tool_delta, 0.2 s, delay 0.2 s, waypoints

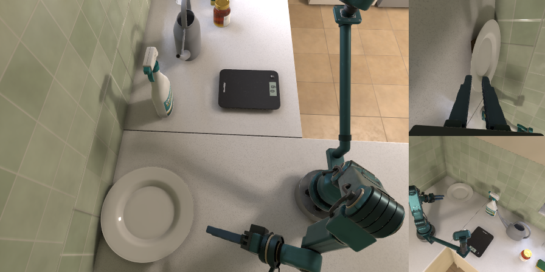R 4 698 51, -83 49 28, -46 -87 16, 18. Camera 793, -3 91 42, 100 3 0

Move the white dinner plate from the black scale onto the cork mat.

R501506485510501500500
